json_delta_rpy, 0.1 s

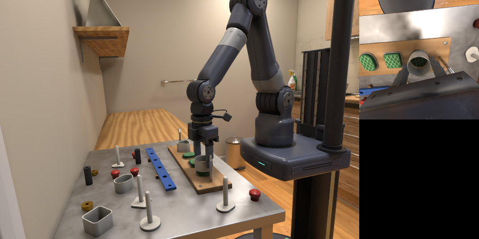R 401 92 64, 0 0 -100, -20 98 0, 56. Base. Camera 644 725 342, -26 -95 -20, -96 27 -6

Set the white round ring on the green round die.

{"arm": {"position": {"x": -0.6, "y": 0.3, "z": -4.1}, "grip": 0.42}}
